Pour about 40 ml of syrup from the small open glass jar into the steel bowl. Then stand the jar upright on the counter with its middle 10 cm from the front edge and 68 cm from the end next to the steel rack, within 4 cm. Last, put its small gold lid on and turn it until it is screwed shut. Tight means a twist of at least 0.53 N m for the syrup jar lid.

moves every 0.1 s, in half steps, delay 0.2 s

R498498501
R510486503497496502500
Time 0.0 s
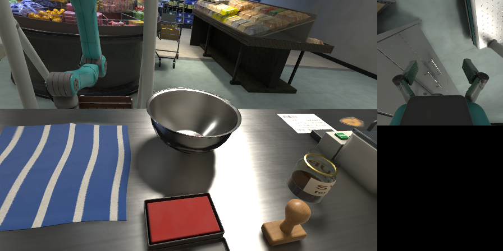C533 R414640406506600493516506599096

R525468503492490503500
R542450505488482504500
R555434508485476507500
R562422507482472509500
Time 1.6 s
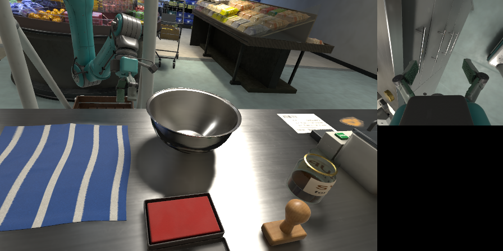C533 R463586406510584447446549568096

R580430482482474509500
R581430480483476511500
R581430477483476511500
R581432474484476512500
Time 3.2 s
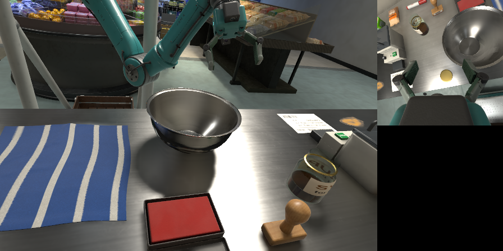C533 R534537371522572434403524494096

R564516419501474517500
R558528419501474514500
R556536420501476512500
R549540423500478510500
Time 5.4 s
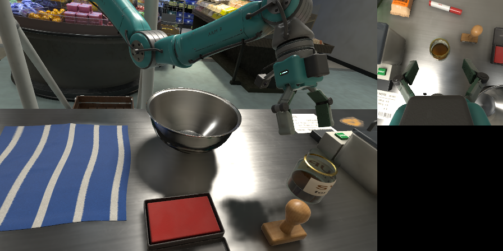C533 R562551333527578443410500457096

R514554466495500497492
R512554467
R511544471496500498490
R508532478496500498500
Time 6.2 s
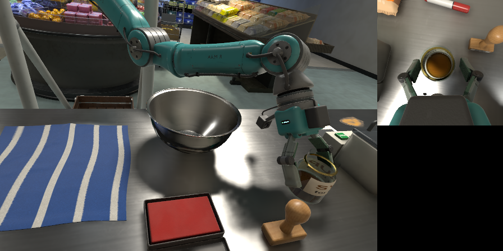C533 R567569321529575440410500456086

R498498501499500498468
hold
hold
hold
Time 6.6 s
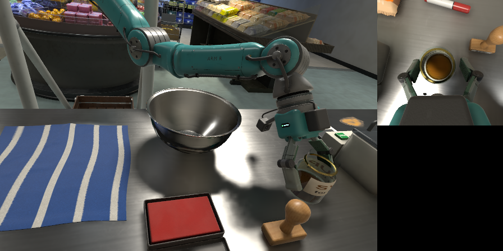C533 R567570321530574440410500456086

R497496502
hold
hold
hold
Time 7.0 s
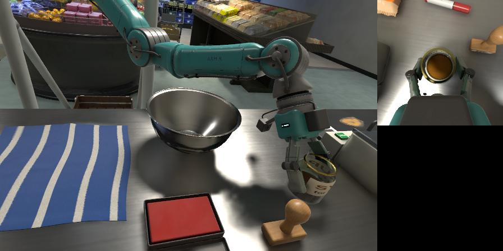C533 R567570321530574440410500456063

hold
hold
R496474501501500502500
R494448502
R489420509500502497500
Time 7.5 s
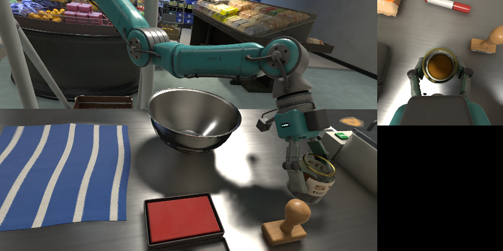C533 R567570321530574440410501456063

R478410517504504492500
R464406526509506485500
R450412534512510480500
R439428543514512476500
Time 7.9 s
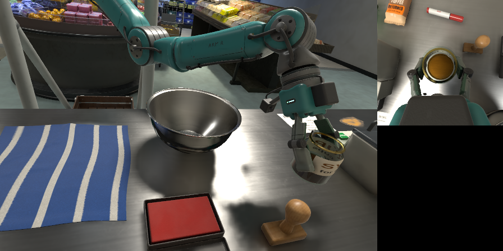C533 R565556322531575441410503457063

R433442550517514474500
R428460551521514471500
R430472550522514473500
R433482548523514474500
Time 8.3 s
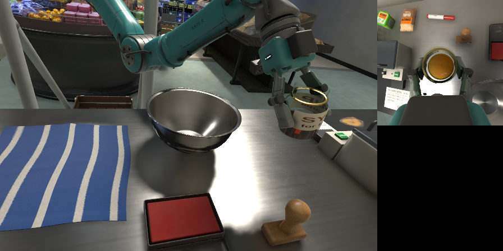C533 R553541331539574446409523466063

R436488548523514474500
R438496547524514476500
R439500543526514475500
R444504542527514476500
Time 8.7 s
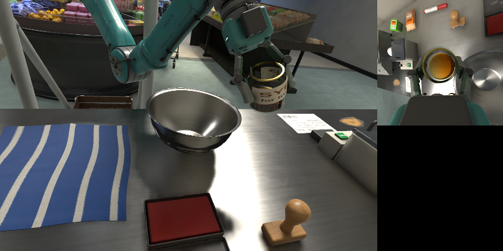C533 R539537342549574453413545481063

R445508541525514477500
R452512536525512480500
R458514531524510481500
R472514522517506486500
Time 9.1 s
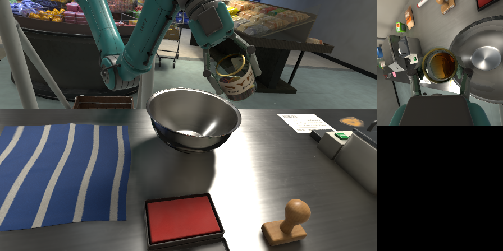C533 R527538351557572461422562500063

R483512514513504490500
R492506506
R497500502
hold
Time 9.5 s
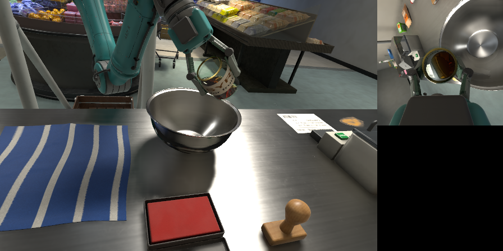C533 R520542355563571467429569513063

hold
R498496504505504493500
R498496504511508489500
R498496501519508485500
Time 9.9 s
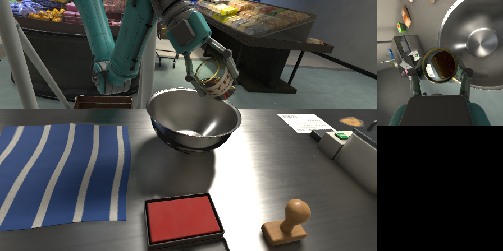C533 R520542355563571468429569514063

R500496503526508482500
R500496503530508479500
R500496503530508479500
R498496504530506479500
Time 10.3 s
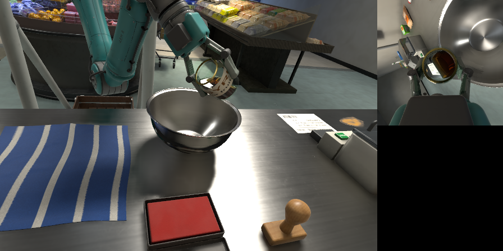C533 R520542356569567473438574528063

R499494506531504478500
R500494503532504480500
R500496503532502480500
R498494504530500479500
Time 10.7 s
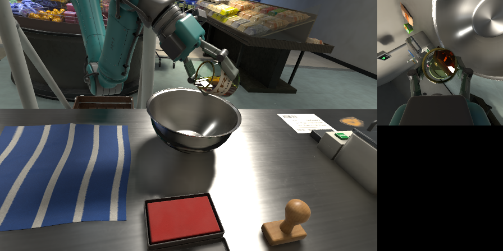C533 R521542356578561484452574548063

R497494502525498483500
R498496501519496488500
R500496503513498490500
R500496503508498494500
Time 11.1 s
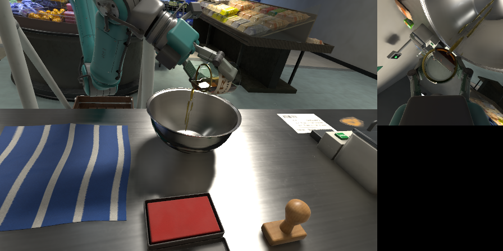C533 R521542356586551497462567564063

hold
R498496501500500500500
hold
hold
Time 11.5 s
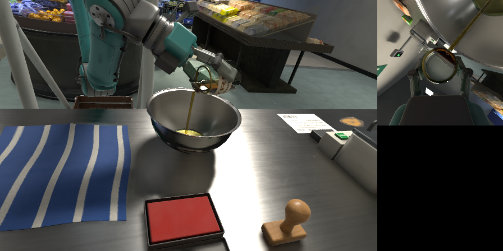C533 R521541356588547501464564568063

hold
hold
hold
hold
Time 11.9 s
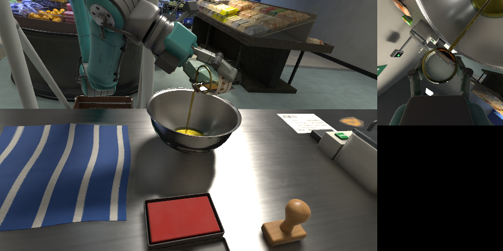C533 R521541356588548501464564568063

hold
hold
hold
hold
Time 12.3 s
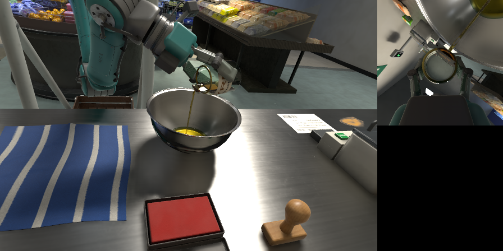C533 R521541356588548501464565568063

hold
hold
R497496502498500501500
R497498502492502503500
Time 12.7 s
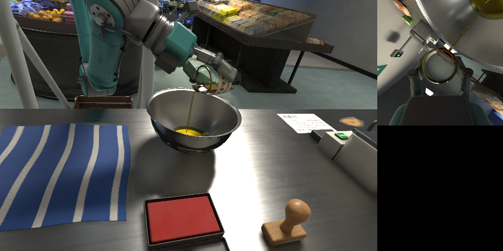C533 R521541356588548501464565568063

R498498501488502507500
R498498501481502512500
R498498501477502516500
R498496501472502517500
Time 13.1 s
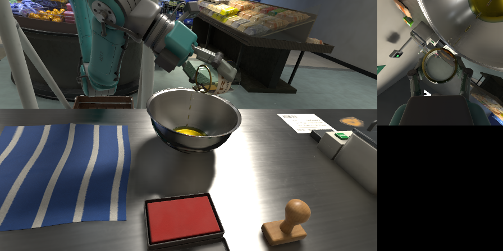C533 R521542356587550498463567565063

R497496500471500518500
R497498500472498519500
R497498500472496519500
R498498501471494518500
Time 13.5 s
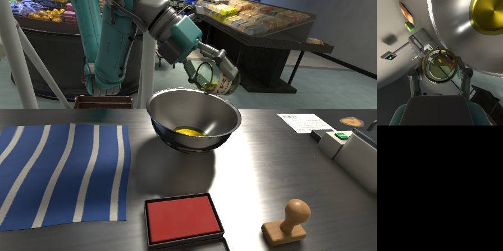C533 R521542356580559487455573551063

R498496501471494518500
R497496502472494519500
R497498502474492518500
R497498500475492517500
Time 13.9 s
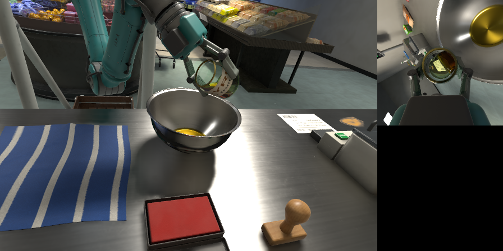C533 R520542356572566476443575533063

R498498501480494516500
R498496501484494512500
R498496501491496507500
R498496501495498504500
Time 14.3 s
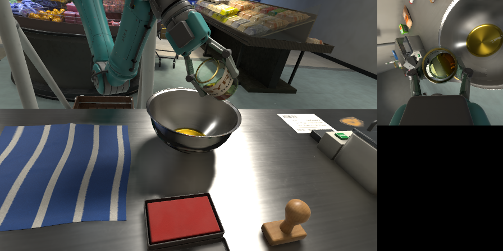C533 R520542356564570467431571516063

hold
hold
R513492510494496505500
R529488518487494510500
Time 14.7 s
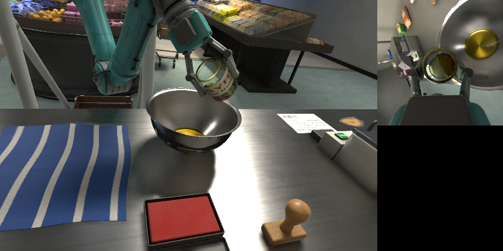C533 R520542355562571465428569511063

R547484524481492515500
R558484528478488517500
R564488533476486521500
R567490536475486523500
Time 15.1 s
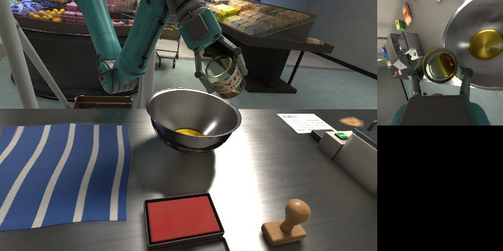C533 R526541358559572462423564503063

R570492537475486523500
R570496537476486524500
R570502537479486525500
R568508535479484525500
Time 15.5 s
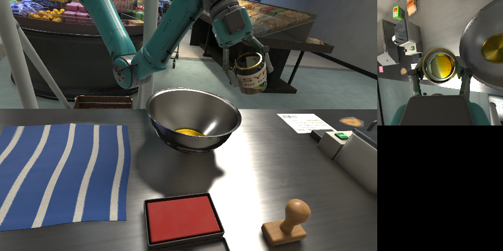C533 R541539365550573455414549484063

R564518533479484525500
R560534531479486525500
R549550527480486526500
R536562520481484528500
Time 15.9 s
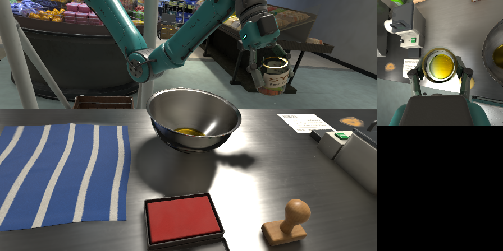C533 R557542372542575448410527467063

R520572512485488522500
R509574508490492516500
R501564504
R498550501498498501500
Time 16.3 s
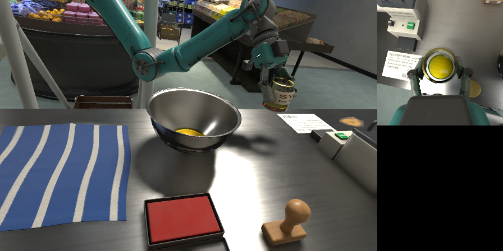C533 R566556376532574441410504456063

R497536502
R497524502500500500524
R497512502
hold
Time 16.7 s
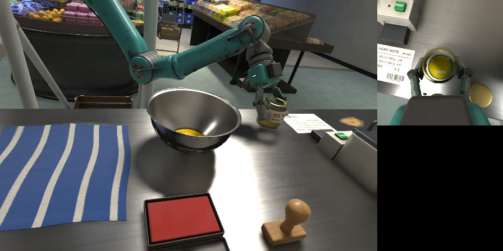C533 R566568377531574440411500454063

hold
hold
hold
hold
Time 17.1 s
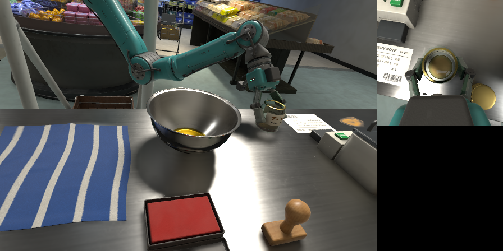C533 R566570377531574440411500454077

hold
R488490520
R473482544
R455474559500508500500
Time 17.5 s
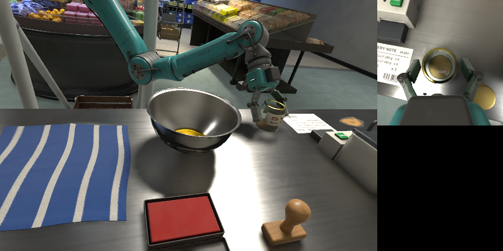C533 R566570377531574440411500454087

R437470562500518500497
R418470554500526500500
R405472541501530502500
R403476526501530502500
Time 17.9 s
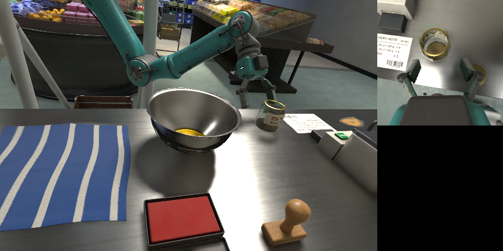C533 R558565388528574439409500459087

R412482514501526502500
R433496499501522502500
R458504492501516502500
R478504495
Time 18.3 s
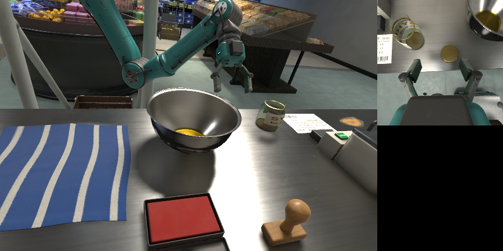C533 R538561394515574435402501478084

hold
hold
hold
R500514487497502500500
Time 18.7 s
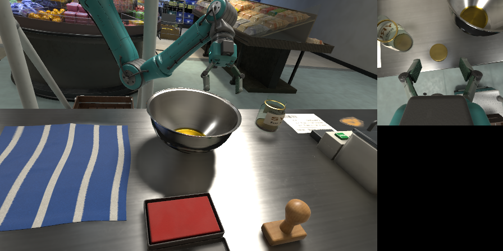C533 R533562393510575434401500485084

R505530473497502500491
R508540465
R507538464500500500488
R505532471
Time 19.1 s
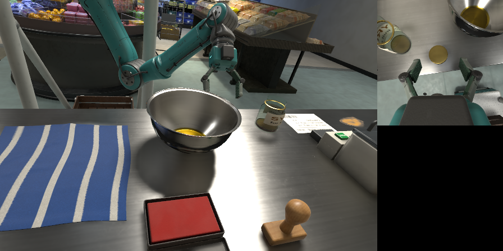C533 R533565390509574434401500486084

R504524479
hold
hold
R498496501
